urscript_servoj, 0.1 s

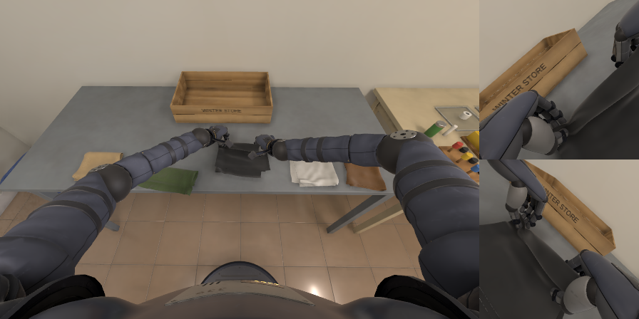R joints 70 24 -115 73 15 -29 92, 633 -86 33, 15 8 -99, 94 29 17, 6, tips 16 39 123, 21 60 125, 4 60 125, -13 60 122, -28 62 109. L joints 52 18 -75 55 34 -27 38, 687 71 32, 15 -12 -98, -93 32 -18, 5, tips 16 -38 123, 21 -58 125, 4 -58 125, -13 -57 122, -27 -60 109. Torso joints 806. Base. Head 0 55. Camera 122 0 706, 57 0 -82, 0 -100 0
servoj([1.2258, 0.4195, -2.0097, 1.2795, 0.2639, -0.5145, 1.5998]) # right
rq_move(239) # right
set_thumb([0.016, 0.039, 0.123]) # right
set_index([0.021, 0.060, 0.125]) # right
set_middle([0.004, 0.060, 0.125]) # right
set_ring([-0.013, 0.060, 0.122]) # right
set_little([-0.028, 0.062, 0.109]) # right
servoj([0.9104, 0.3080, -1.3164, 0.9607, 0.5956, -0.4750, 0.6581]) # left
rq_move(242) # left
set_thumb([0.016, -0.038, 0.123]) # left
set_index([0.021, -0.058, 0.125]) # left
set_middle([0.004, -0.058, 0.125]) # left
set_ring([-0.013, -0.057, 0.122]) # left
set_little([-0.027, -0.060, 0.109]) # left
set_torso([0.806])
set_base([0.000, 0.000, 0.0000])
set_head([0.0012, 0.9603])

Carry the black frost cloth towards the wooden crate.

servoj([1.2334, 0.4183, -2.0120, 1.2777, 0.2758, -0.5103, 1.5932]) # right
rq_move(186) # right
set_thumb([0.015, 0.023, 0.125]) # right
set_index([0.022, 0.068, 0.125]) # right
set_middle([0.004, 0.068, 0.125]) # right
set_ring([-0.013, 0.069, 0.122]) # right
set_little([-0.028, 0.070, 0.109]) # right
servoj([0.9124, 0.3091, -1.3161, 0.9651, 0.5978, -0.4781, 0.6576]) # left
rq_move(202) # left
set_thumb([0.015, -0.027, 0.124]) # left
set_index([0.021, -0.065, 0.125]) # left
set_middle([0.004, -0.065, 0.125]) # left
set_ring([-0.013, -0.065, 0.122]) # left
set_little([-0.027, -0.068, 0.109]) # left
set_head([0.0012, 0.9618])
